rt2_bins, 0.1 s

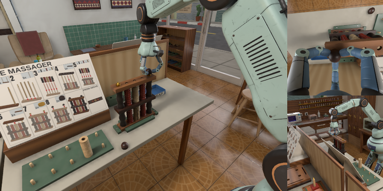R 551 -85 1079, -1 0 -100, 57 82 0, 25, tips 0 -21 132, 18 10 132, -17 11 132. Base. Camera 31 322 1360, 69 -50 -53, -59 -80 -2

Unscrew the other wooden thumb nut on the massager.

0 128 128 128 128 128 173 236 128 128 128 128 128 128 128 128 128 128 128 128
